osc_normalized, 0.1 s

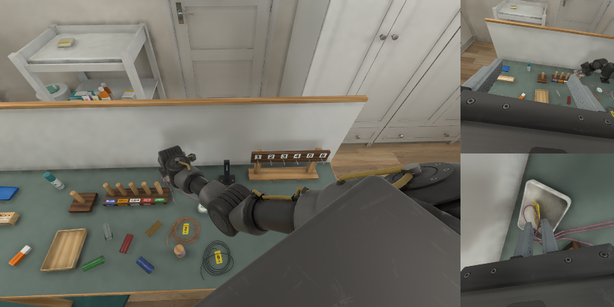R 689 -110 27, 41 6 -91, -90 -13 -42, 14. L 454 463 533, 84 -41 -36, -48 -86 -13, 110. Base. Head -33 50. Camera 115 -42 778, 54 -35 -77, -55 -84 0

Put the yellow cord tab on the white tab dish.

[-0.004, 0.001, 0.005, 0.000, 0.000, 0.000, 0.74, 0.000, 0.000, 0.000, 0.000, 0.000, 0.000, -1.00, 0.000, 0.000, 0.000, 0.000, 0.000]
